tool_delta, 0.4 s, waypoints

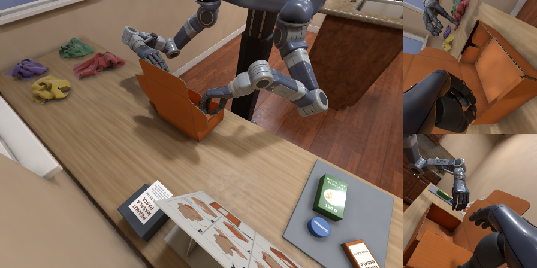R -193 475 729, 39 79 -47, 53 -61 -59, 93, tips 15 -7 124, 21 101 126, 4 101 125, -13 102 122, -27 97 106. L 24 518 508, -34 88 -32, 80 9 -60, 2, tips 16 -44 120, 21 -59 123, 4 -63 124, -12 -65 122, -27 -67 110. Base. Camera 638, -2 79 61, 100 2 0

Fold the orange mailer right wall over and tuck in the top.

R490475549485511491499t500500500i500500500m500500500r500500500l499503498 L518499555500495508519t499515505i500494502m500498501r500500500l500500500 B500500500
